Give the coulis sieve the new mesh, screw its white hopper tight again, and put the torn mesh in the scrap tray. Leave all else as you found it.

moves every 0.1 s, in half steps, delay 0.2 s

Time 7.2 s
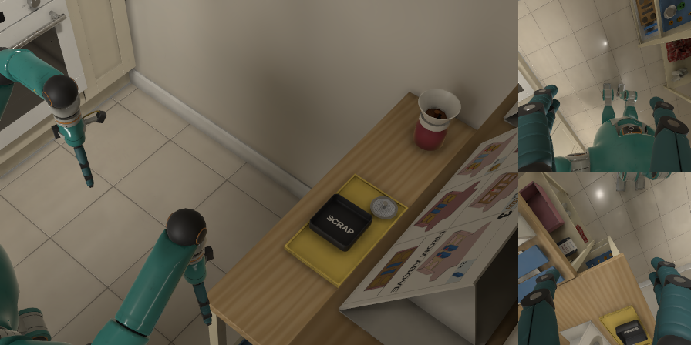C552 R473829429500600500460500592126t500425646i512574647m488574647e432804377 L400833521501600500541499409126t500575645i512426647m488426647e351804569

hold
R500496500 L500496500
R498484499e498488499 L498484499e516506504
R498470499e496472500 L498470499e525504504
R498458499501500498500e495462502 L500460500501500498500e522492500
R498450499e495458506 L498452499e518480496
R500450500e494456508 L498452499e507468495
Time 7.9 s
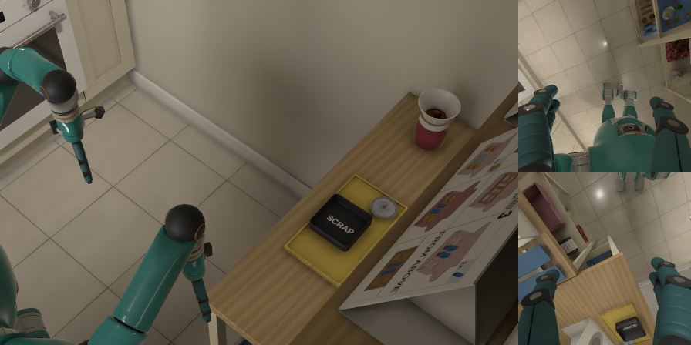C552 R473824429500600500460500592126t500425646i512574647m488574647e431801377 L400828521501600500541499409126t500575645i512426647m488426647e354804569

R499456502e494456508 L500456500e498460495
R500458500e493458505 L500458500e497460494
R500462500e496462503 L500462500e496462495
R500460500e496460503 L500460500e496458495
R500456500e494456503 L501456498e494456495
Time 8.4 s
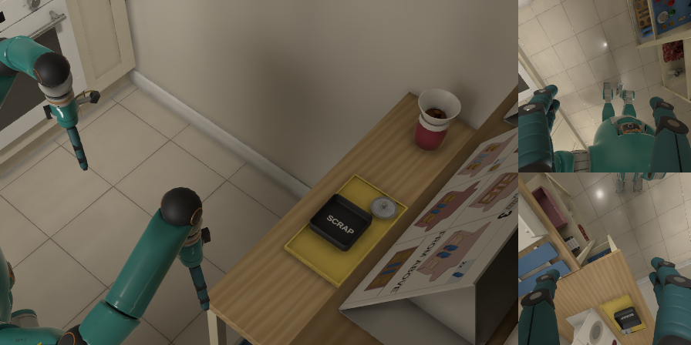C552 R472811429501600500460500592126t500425646i512574647m488574647e430789379 L400815520501600500541499409126t500575645i512426647m488426647e355795568

R500458500e494458503 L500458500e494458495
R500460500e496460503 L500460500e495460497
R500460500e496458503 L500458500e496458495
R502460501e495458504 L502460501e493458496
R502468501e498464504 L502470501e495462497
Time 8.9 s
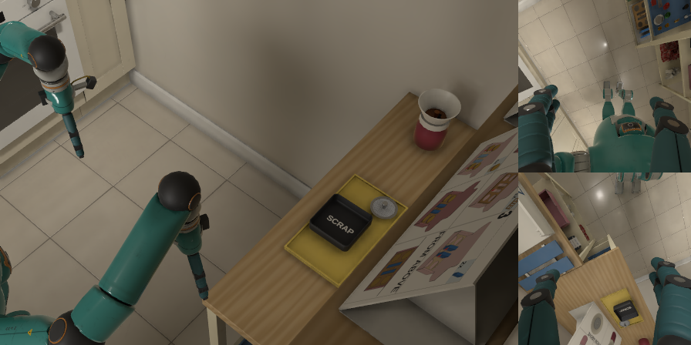C552 R472800429501600500460500592126t500425646i512574647m488574647e428778380 L399805520501600500541499409126t500575645i512426647m488426647e354784567

R502484501e499472497 L502482501e496472500
R504498502499500502500 L504496502499500502500e496488503
hold
hold
hold
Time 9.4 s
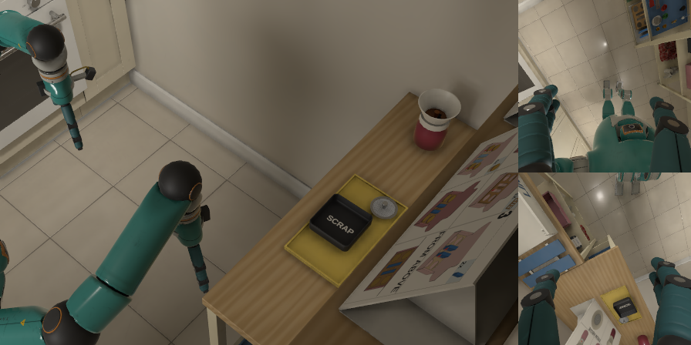C552 R473794429500600500460500592126t500425646i512574647m488574647e428769380 L400798520501600500541499409126t500575645i512426647m488426647e352775566

hold
R500500504500502500500t500503500i500497500m500497500 L503502490502500496500t500496500i500504500m500504500
R502504514500504500500t500506503i500495502m500495502 L510510480505498491500t500488500i500512500m500512500e499488493
R501510523500508500500t500502500i500498500m500498500 L518520465510498485500t500494503i500505502m500505502e497474485
R501512532500512500500t500507502i500495502m500495502 L523528451513496480500t500499500i500501500m500501500e499466477
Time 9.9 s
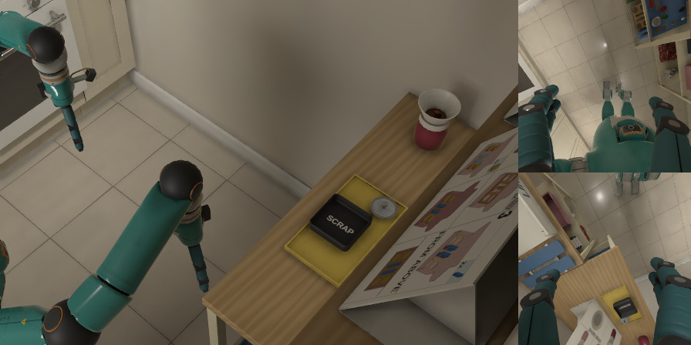C552 R473794430500600500460500592126t500426646i512573647m488573647e428769381 L400799520501600500541500409126t500574646i512427647m488427647e353775566

R503516542501516498500t500514503i500490503m500490503 L533538436517494473500t500499499i500503499m500503499e518470466
R504520554501520498500t500500499i500499500m500499500 L539544426520494470500t500500498i500502499m500502499e537476454
R505526564500524500500t500493497i500504498m500504498 L543548418522494466500t500498499i500503499m500503499
R504530570500526500500i500507497m500507497 L545550418523494465500t500497500i500499500m500499500
R503530572500526500500 L546548420521494464500t500489502i500508501m500508501
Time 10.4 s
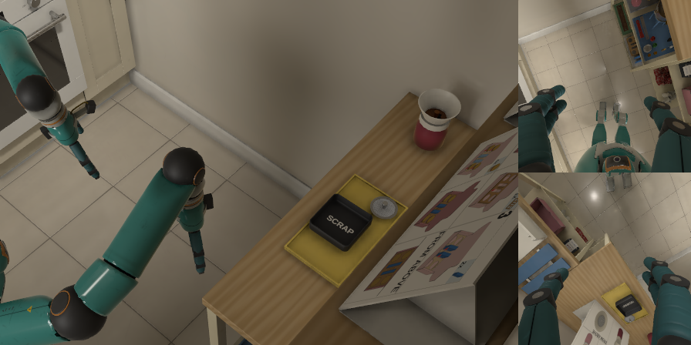C552 R474799442500600500475500597113t500435648i512565649m488565649e429769387 L410809503524595517546504411114t500567646i512436647m488436647e357768558

R503530572502526501500 L548546421522494462500t500498500i500502500m500502500
R501532571503526499500 L554540427526494459500t500495501i500505501m500505501e555488391
R501532568501526498500 L562536433528492456500t500486501i500511501m500511501e549492381
R501534568500526500500 L571530442529490452500t500502499i500498499m500498499
R501536568500524500500 L578524450533490450500
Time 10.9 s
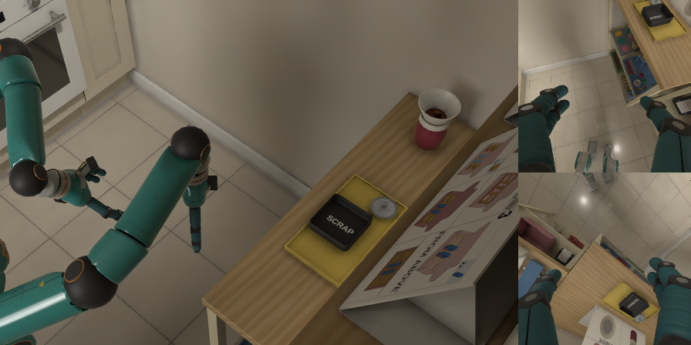C552 R475807460500600500498500600126t500428645i512571647m488571647e432772403 L423820484551577538553506415104t500561647i512440647m488440647e373764533

R502536562501522498500 L583522453535490446500
R500532552501520498500 L583518458534492448500
R500526543500516500500 L571514463529492454500
R500520534500512500500 L558512471525494461500
R499514524501508498500 L541510481518496473500
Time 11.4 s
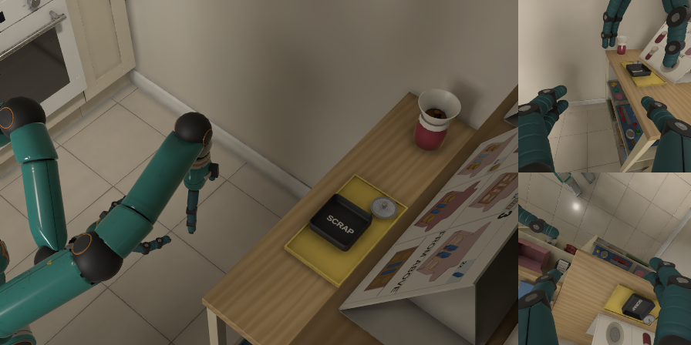C552 R475817478500600500522500598126t500428645i512571647m488571647e432776418 L447826469573527563564503423107t500562646i512439646m488439646e384772497

R499510515501506498500 L526506489511496483500
L513500496505498491500
hold
R500500500
hold
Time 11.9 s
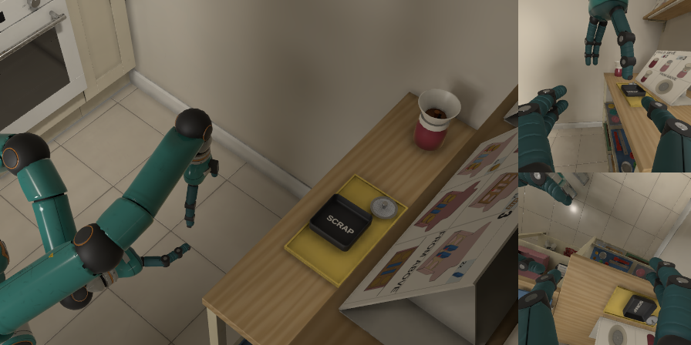C552 R475820483500600500528500596126t500428645i512571647m488571647e431778424 L455828465574506567567500426107t500562646i512439646m488438646e387782482

hold
B502501499
B506504498
B510507497
B514509495
B517512494
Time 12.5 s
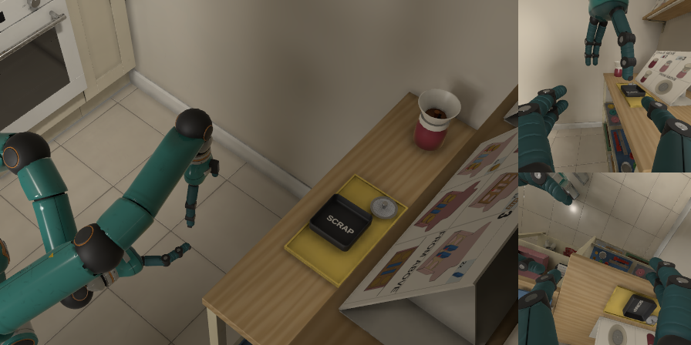C552 R475820483501600500528500596126t500428645i512571647m488571647e432778424 L456827466574505567567500426107t500562646i512438646m488438646e388782483

B521515492
B525517491
B529519490
L502502501 B532521489
B535523487
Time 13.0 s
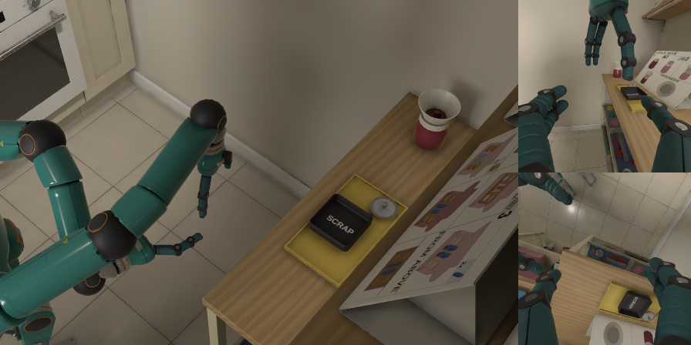C552 R483820490501600500530500595126t500428645i512571647m488571647e438778432 L463827473576505565565500424107t500562646i512438646m488438646e395782492

B538525486
B541528485
B543530485
B546531484
B549532482
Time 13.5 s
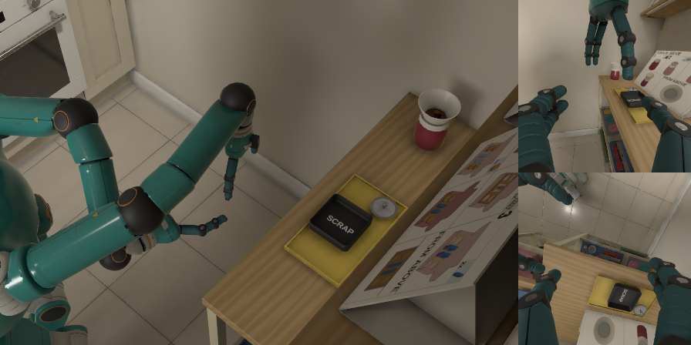C552 R498820502501600500535500594126t500428645i512571647m488571647e451778447 L478827486579505561561500421107t500562646i512438646m488438646e411782508

B551533481
B553534481
B554536481
B555537481
B556537480
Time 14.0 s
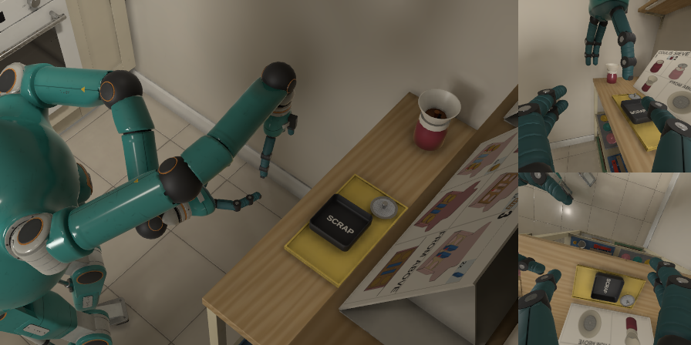C552 R520820517501600500541500591126t500428645i512571647m488571647e469778465 L498827503583506555556500417107t500562646i512438646m488438646e433782530

B557537480
B558538479
B558538479
B557538480
B557538480
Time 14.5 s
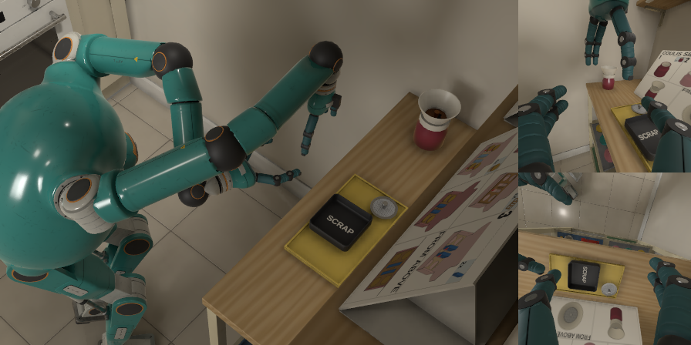C552 R546820533500600500548500588126t500428645i512571647m488571647e491778485 L523827520587506549549500413107t500562646i512438646m488438646e461782552

B556537480
B555537480
B554536481
B553535481
B551533481
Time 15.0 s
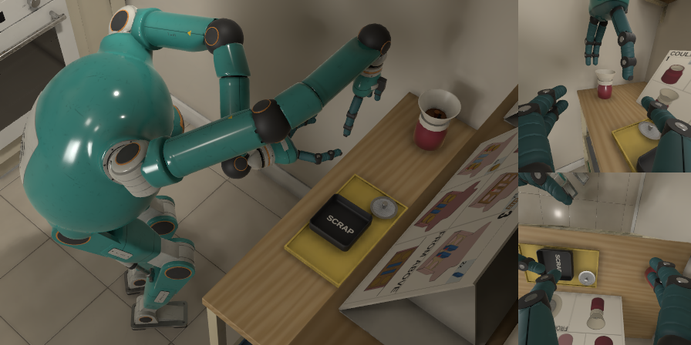C552 R574820546500600500555500584126t500428645i512571647m488571647e515778503 L550828535591506542542500409107t500562646i512438646m488438646e490782572

B549532482
B547531484
B544530485
B541528485
B539526486
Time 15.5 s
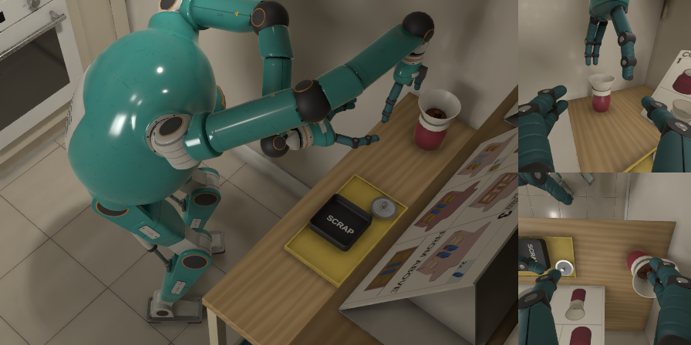C552 R596820555500600500560500580126t500428645i512571647m488571647e537778517 L572828546593506536536500407107t500562646i512438646m488438646e517782588

B536523487
B532521488
B529520489
B525517491
B522515493
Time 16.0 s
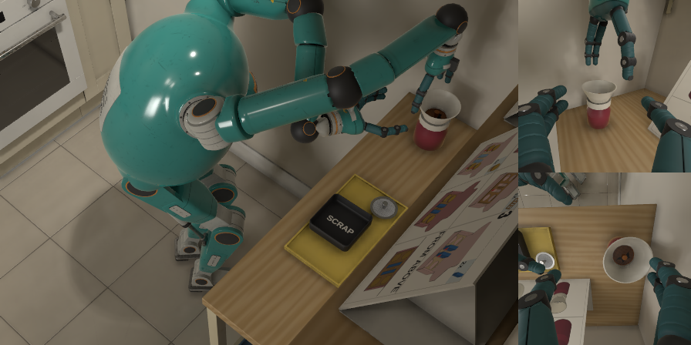C552 R618820563500600500565500576126t500428645i512571647m488571647e554778527 L593828555595506530530500405107t500562646i512438646m488438646e538782599

B518512494
B514509495
B510507496
B506505497
hold
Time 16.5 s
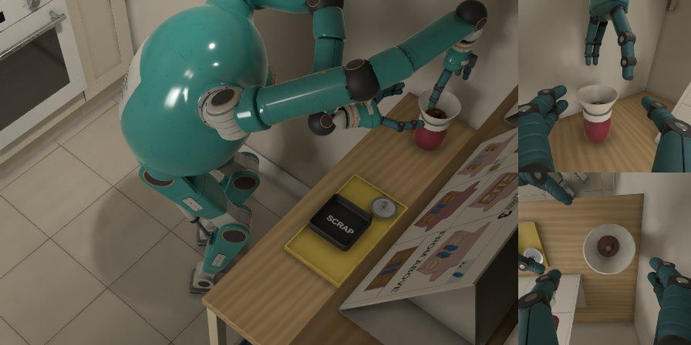C552 R628820566500600500567500574126t500428645i512571647m488571647e564778532 L603828559596506528528500404107t500562646i512438646m488438646e549782604

hold
hold
hold
hold
L499512502
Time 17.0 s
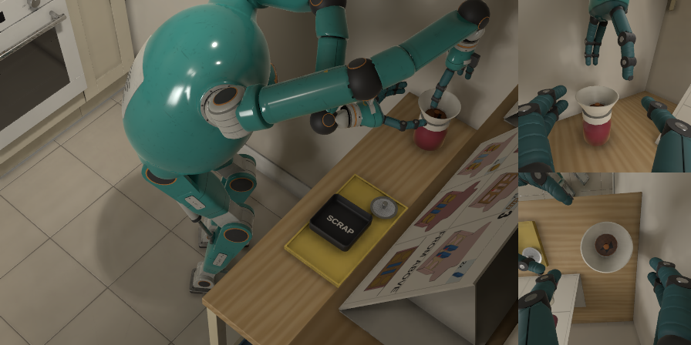C552 R630820566500600500567500574126t500428645i512571647m488571647e565778532 L605827559596505527527500404107t500562646i512438646m488438646e551782605

R500502500 L499526502
R499504502 L498548504
R499506502 L498566508
R499506502 L497578510500498500500e491536475
R498508504500498500500 L495582509
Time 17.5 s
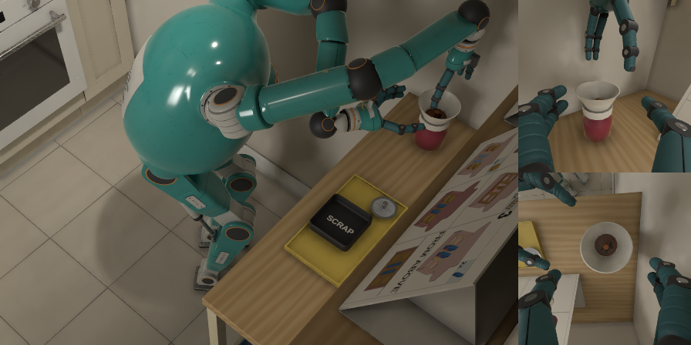C552 R630821566500600500567500574126t500428645i512571647m488571647e565778532 L605833560596505527527500404107t500562646i512438646m488438646e552786603

R496510503 L496580507
R498510504 L500582509
R498512504 L506570510
R497514505500498500500 L517554511
R497516505 L532532512
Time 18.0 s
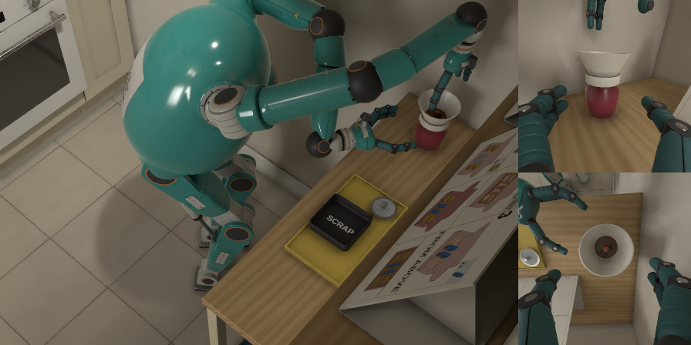C552 R629823567500600500567500575126t500428645i512571647m488571647e565779531 L604856562596505528528500404107t500563646i512438646m488438646e552800598

R497516505500498500500 L543516513
R497516505 L548508516e523510521
R497516505502498501500 L553504516
R497514505 L553502516
R497510505500498500500 L551502515500500500500
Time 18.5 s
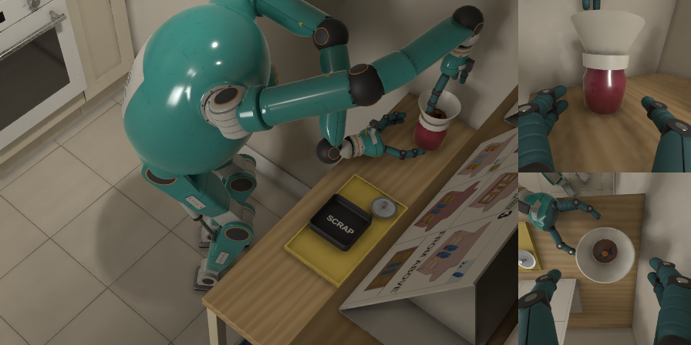C552 R629827568500600500566500576126t500428645i512571647m488571647e566780530 L612864565596505528528500404107t500563646i512438646m488438646e555807600

R498510504 L551504515
R499510502 L553502516
R499506502 L551502515
R497504501 L545504512
R497504501 L532502508
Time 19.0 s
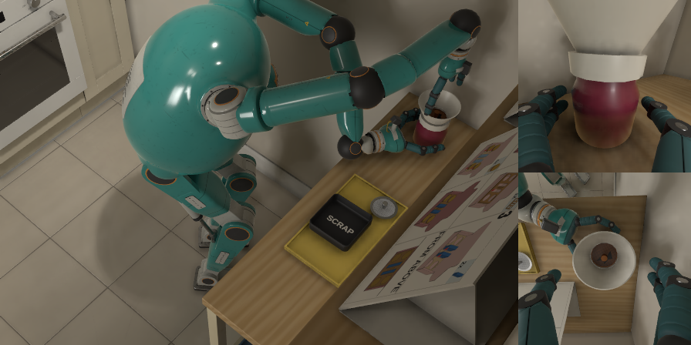C552 R628831570500600500564500576126t500428645i512571647m488571647e566781529 L628865570596505529529500404107t500563646i512438646m488438646e560809605

L520500506
hold
L502500501
hold
hold
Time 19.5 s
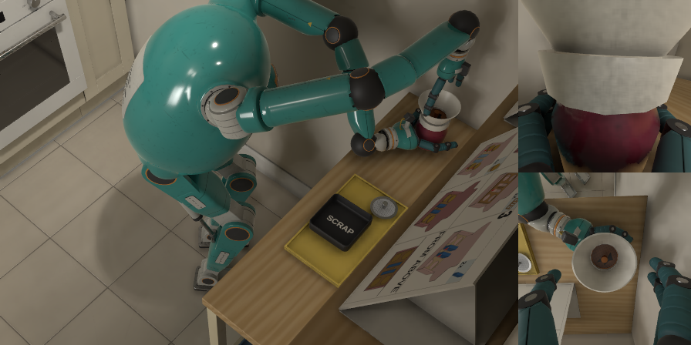C552 R628831570500600500564500576126t500428645i512571647m488571647e566781528 L636865572596505528528500404107t500563646i512438646m488438646e562811607

R500502500 Lt500494500i500506500m500506500
R500506500500498500500
R500512500 Li500506500m500506500
R500514500 Li500506500m500506500
R500516500 Li500506500m500506500
R500520500500498500500 Lt500498500i500506500m500506500
R500522500 Lt500497500i500506500m500506500
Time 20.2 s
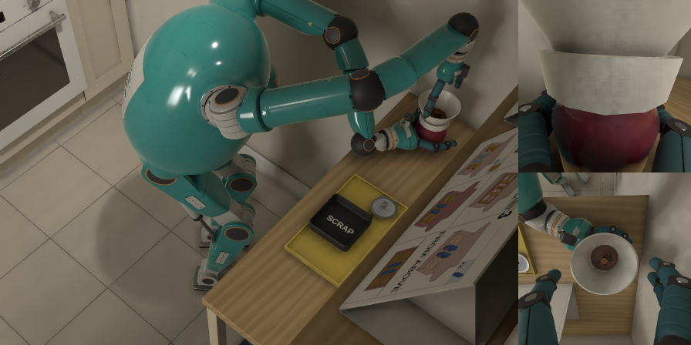C552 R628834570500600500564500577126t500428645i512571647m488571647e566782528 L636865572596505528528500404094t500557646i512445646m488445646e562811607

R500520500 Lt500496499i500506500m500506500
R499518502 Lt500496500i500506500m500506500
R499516502500498500500 Lt500496500i500506500m500506500
R500512500 Lt500496500i500505500m500505500
Lt500495500i500505500m500505500
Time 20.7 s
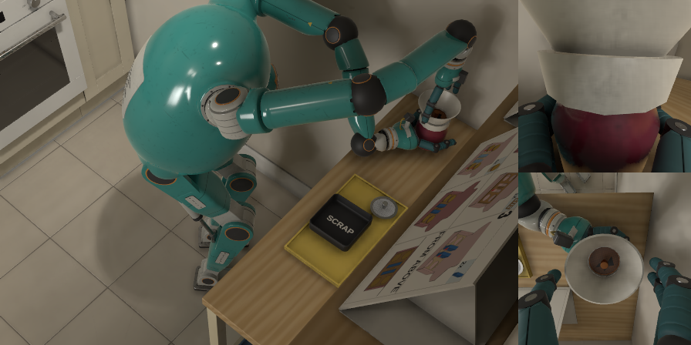C552 R628838570500600500563500578126t500428645i512571647m488571647e567784526 L636865572596505528528500404082t500553645i512454646m488454646e562811607

R500502500 Lt500495500i500505500m500505500
R500502500 Lt500495500i500505500m500505500
Lt500496500i500505500m500505500
Lt500495500i500505500m500505500
Lt500501500i500505500m500505500
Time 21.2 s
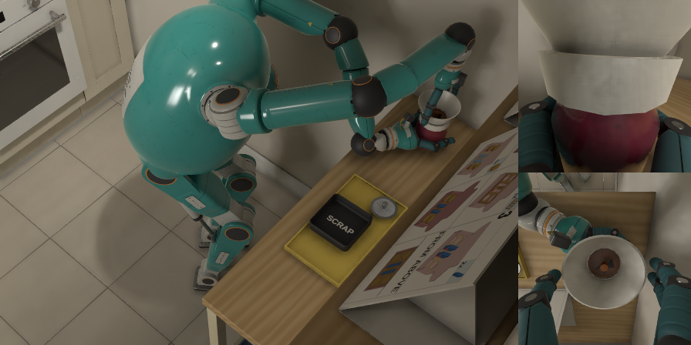C552 R627841570500600500562500578126t500428645i512571647m488571647e567785526 L636865572596505528528500404068t500547645i512461646m488461646e562811607

Lt500501500i500505500m500505500
Rt500506500i500496500m500496500 Li500499500m500505500
R500500500500498500500t500513500i500488500m500488500 Lt500493500i500502500m500502500
R500500500500496500500t500512500i500488500m500488500 Lt500482498i500509498m500508498
R500500500500494500500t500509500i500489500m500489500 Lt500473495i500518496m500515496
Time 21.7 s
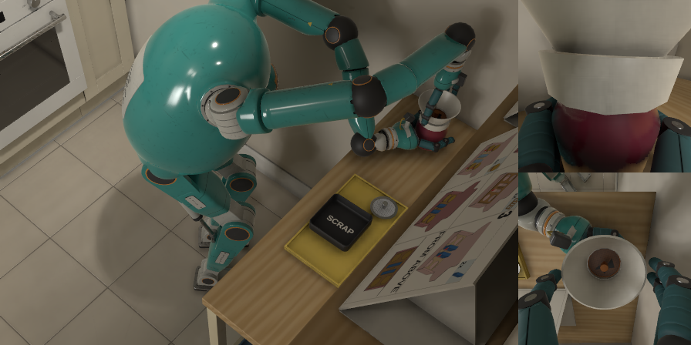C552 R627841570500600500562500578120t500431645i512568647m488568647e567785526 L636865572596505528528500404061t500546645i512467646m488468646e562811607

R500500500500494500500t500502501i500489500m500489500 Lt500474495i500518496m500518496
R500498500500494500500t500494500i500494500m500494500
R500498500500494500500t500505502i500496501m500495501 Lt500478496
R500500500500494500500t500520502i500491501m500490501 Li500515497
R500500500500492500500t500530502i500484501m500484501
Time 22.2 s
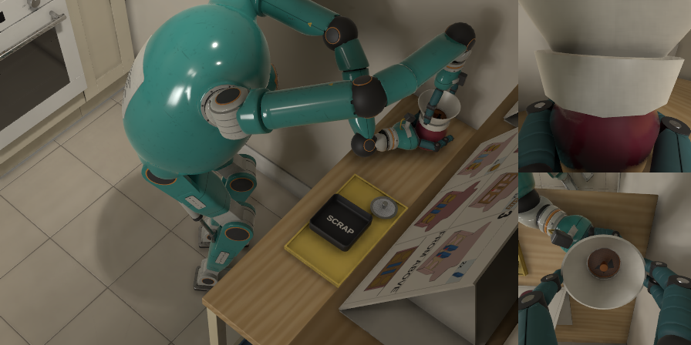C552 R627841570500600500559500581101t500437646i512555647m488555646e567785526 L636865572596505529529500404051t500539644i512471645m488470645e562811607

R500500500500486500500t500527502i500483501m500482501 L500500500
R502500501501478498500t500530500i500477500m500477500
R502500501503464499500
R502500501503452499500t500528500
R501498503501440498500
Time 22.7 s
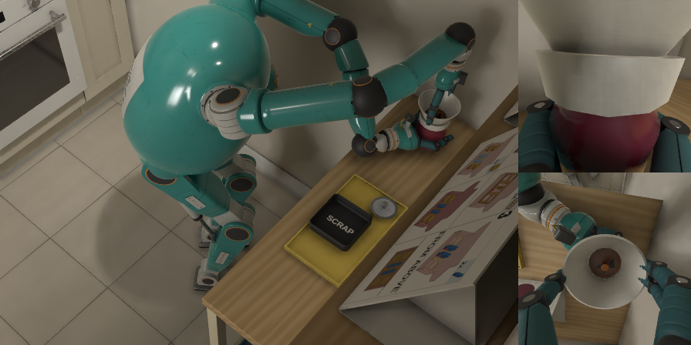C552 R627841570500600499551501586098t500440646i512555647m488555647e567785526 L636865573595505531531500405051t500539644i512471645m488470645e562812607

R499498502501428498500
R499498502502416501500
R502498501502408501500
R502498501503402499500 L499500497500506500500
R499498502503398499500 L499500497500508500500
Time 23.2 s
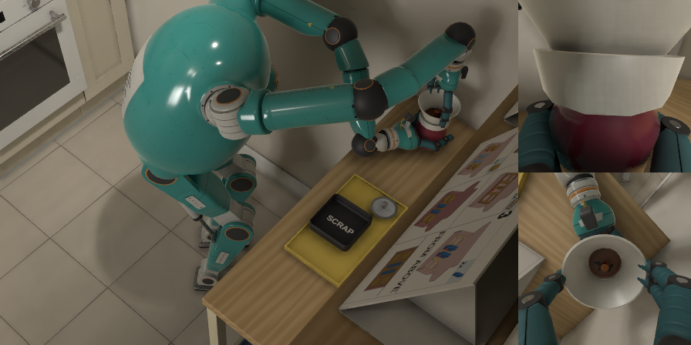C552 R627841570499600499488501599098t500439646i512554647m488554646e568787525 L636865573595505530530500405051t500538644i512471645m488470645e562812607

R499498502502398501500 L499502497500508500500
R499498502500398500500 L499500497500508500500
R501498503500398500500e499498502 L500500496500508500500
R500498500502400501500 L500500496500508500500
R499498502502400501500 L500500496500508500500
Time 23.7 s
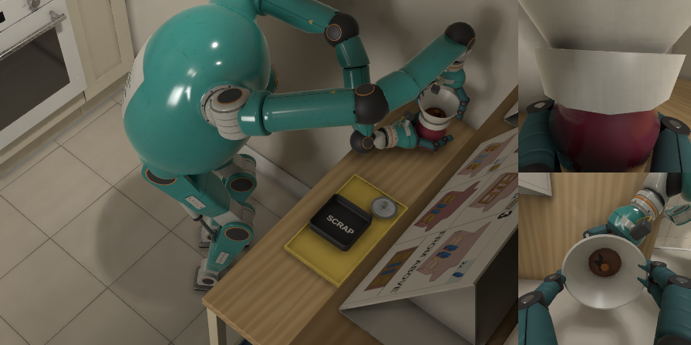C552 R627841570500600499417501556098t500439646i512554647m488554646e569790524 L636865573597505525525500403051t500538644i512471645m488470645e563809608

R499498502500398500500 L499502497500510500500
R499498502500398500500 L499502497500512500500
R499498502500398500500 L501502498500510500500
R499498502500398500500 L502502496500510500500
R499498502500400500500 L502502496502512501500
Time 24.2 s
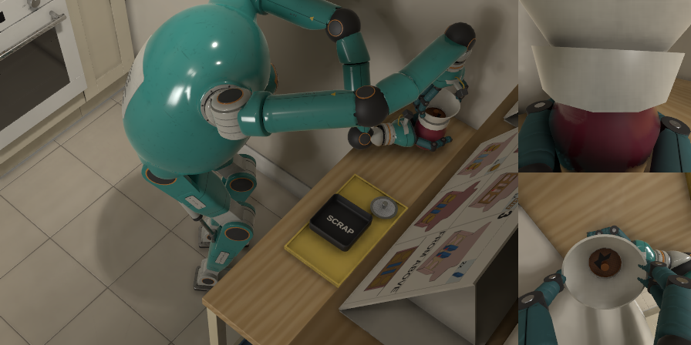C552 R627840570500600500410500456098t500439646i512554646m488554646e569791524 L636865572599505516516500401051t500538644i512471645m488470645e563807610

R500498500500400500500 L502502496500512500500
R499498502499398502500 L503502499500512500500
R499498502498398499500 L503502499502512501500
R500498500498400499500 L503502499500512500500
R501498498500400500500 L503502499500510500500
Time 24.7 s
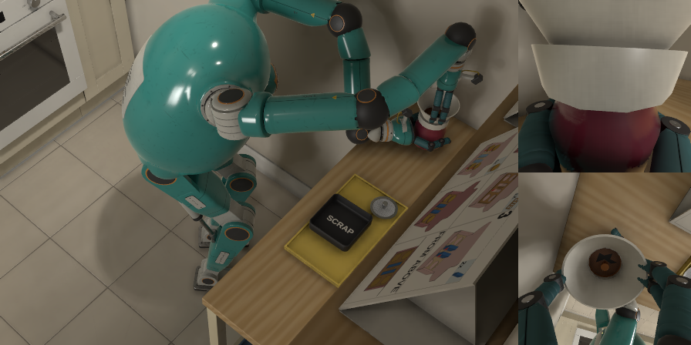C552 R627840570500600500485500401098t500439646i512554646m488555646e570794524 L636865571600505506506500400051t500538644i512471645m488470645e564804612

R500498500500398500500 L503502499502510501500
R500498500498398499500 L503502499500510500500
R500498500498400499500 L503500499500510500500
R501498498498400499500e501496503 L502502501500510500500
R501498498498400499500 L502502501500510500500
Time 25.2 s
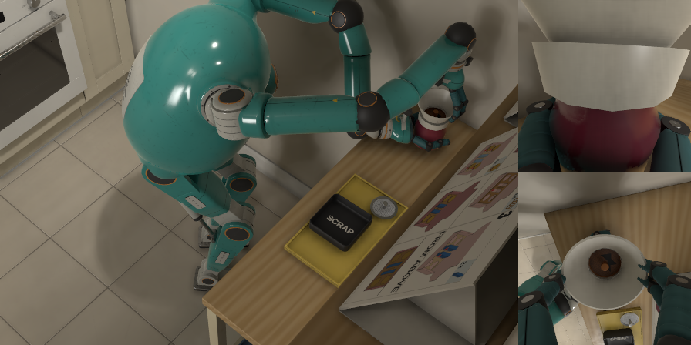C552 R627840570500600501573501431098t500439646i512554647m488554646e570795524 L636865570600505497497500400051t500538644i512471645m488470645e565802613

R501498498499400497500 L502502501499508502500
R501498498499400497500 L501502503499508502500
R501498498499408497500 L501500503500506500500
R503498499499420497500 L501502503500506500500
R503498499499436497500
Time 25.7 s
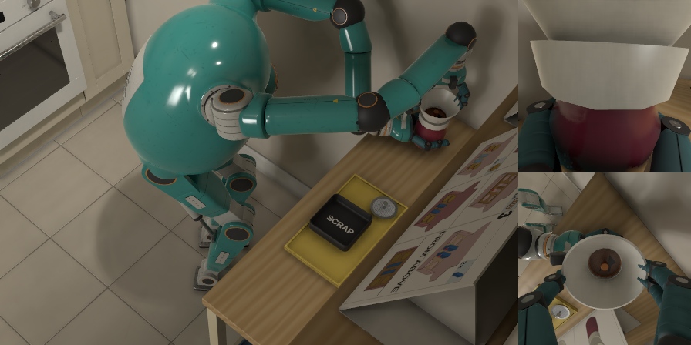C552 R627840570499600500598501518098t500439646i512554647m488554646e570796524 L636865569599505490490500401051t500538644i512471645m488471645e566800615

R502498501501454498500
R500498500501476498500
R500498500501492498500
hold
hold
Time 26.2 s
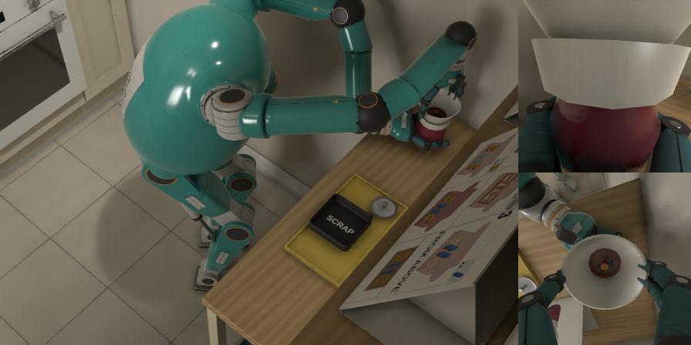C552 R627840570499600500581501558098t500439646i512554647m488554646e571797525 L636865569599505488488500401051t500538644i512471645m488471645e566800615

R502498501501502498500t500514501i500490501m500489501
R502498501501504498500t500501500i500500501m500500501
R501498498501506498500t500499500i500501500m500501500
R499498497501508498500t500498500i500502500m500502500
R501498498500512500500t500497501i500503500m500503500
R500498500500518500500t500495500i500509500m500508500
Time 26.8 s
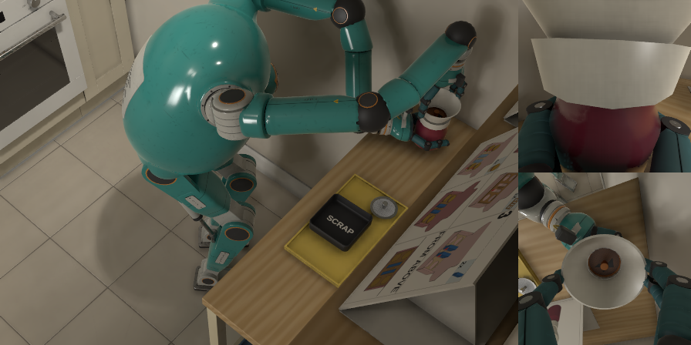C552 R627840570500600500583500557102t500437645i512556647m488557647e571797524 L636865569599505487487500401050t500538644i512471645m488471645e566800615

R500500500500530500500t500493500i500513500m500512500
R500502500500544500500t500497500m500508500
R499500502500560500500i500503500m500503500 L498500504500498500500
R499500502501576498500t500502500 L498500504500496500500
R500500500501592498500i500498500 L499500502500496500500
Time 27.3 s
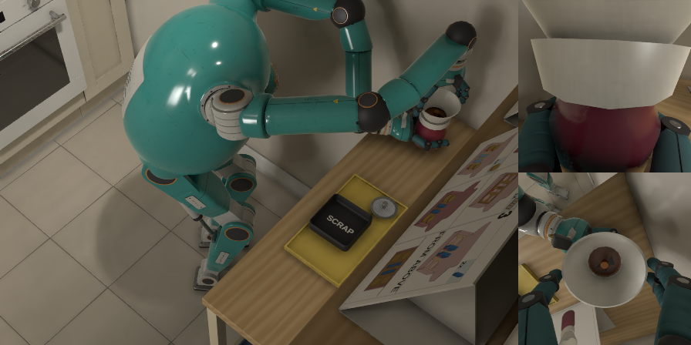C552 R628840570500600500594500535122t500430645i512569647m488568647e570796524 L636865569599505487487500401050t500538644i512471645m488471645e566800615

R500500500502602501500 L500502500500496500500
R500500500502606501500e496490498 L499502502499494502500
R500500500500608500500 L501500503499492502500i500514498m500516496
R500500500500608500500 L502500501500492500500
R500502500500608500500 L499500502500492500500
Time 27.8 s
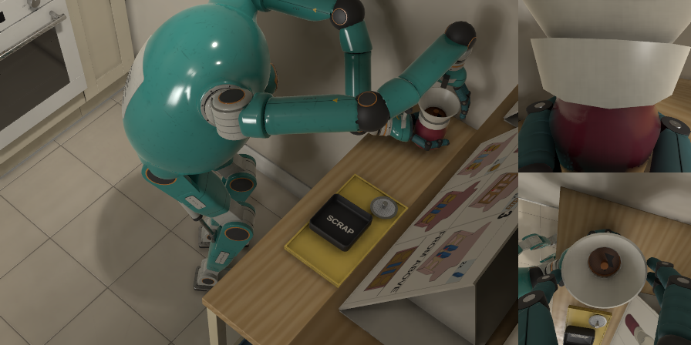C552 R627840570500600500591500459119t500432645i512568647m488568647e570795524 L636865569599505491491500400050t500538644i512471645m488471645e566801615

R500500500500608500500 L499500502500490500500
R500498500500608500500 L499500502500490500500
R500500500500608500500 L499500502500490500500
R500500500500608500500 L499500502500490500500
R500500500500608500500 L499502502500490500500
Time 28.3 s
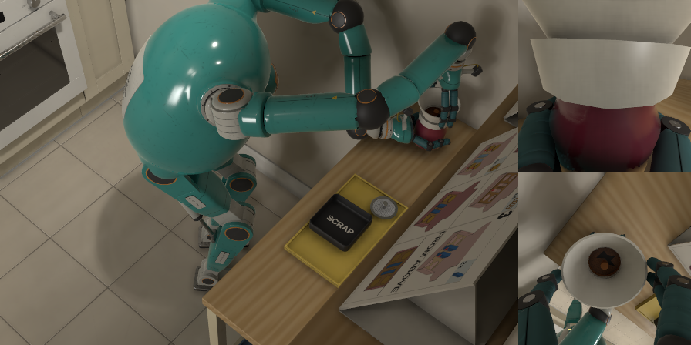C552 R627840570500600500501500400119t500432645i512568647m488568647e570794524 L636865570600505500500500400050t500538644i512471645m488471645e565802613

R500500500500608500500e495488502 L499500502499490502500
R500500500500608500500 L499500502499490502500
R500500500500608500500 L501500503500490500500
R500498500500606500500 L500500500500490500500
R500500500500608500500 L499500502500490500500
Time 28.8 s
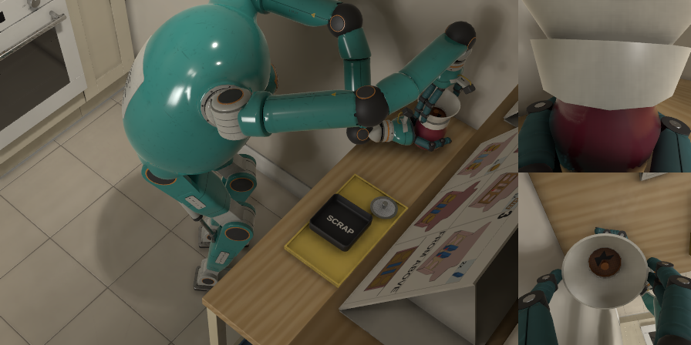C552 R627840570500600500414500448119t500432645i512568647m488568647e569791524 L636865571599505509509500400050t500538644i512471645m488471645e565805612

R499500502500608500500 L499500502500490500500
R500500500500608500500 L499500502500490500500
R500500500500608500500 L499500502500490500500
R500500500500606500500 L502500501500492500500
R500500500500606500500 L502500501500492500500
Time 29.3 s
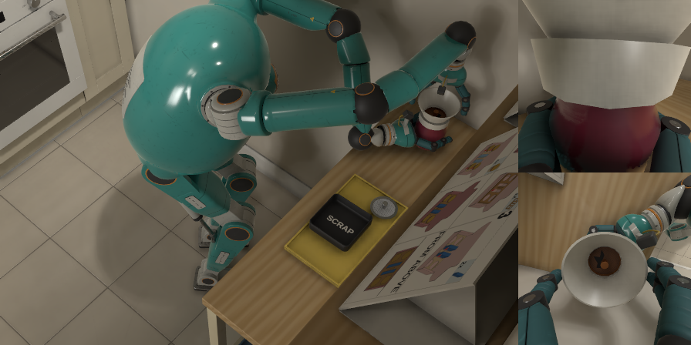C552 R627840570500600500412500547119t500432645i512568647m488568647e569790525 L636865572598505518518500402050t500538644i512471645m488471645e563808610

R500500500500608500500e494482503 L499500502500492500500
R500502500500608500500 L500500500500494500500
R499500502501606498500 L500500500499494502500
R500502500500594500500
R501498498500582500500 L500500500500496500500
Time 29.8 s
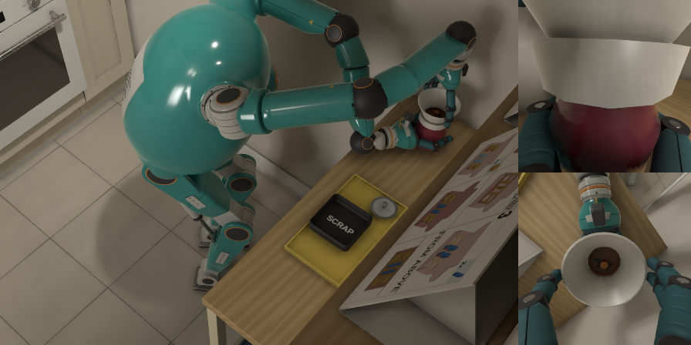C552 R627840570500600500494500600119t500432645i512568647m488568647e567786526 L636865572597505525525500403050t500538644i512471645m488471645e562810608

R499500502500562500500
R500500500500544500500
R500500500500524500500
hold
hold
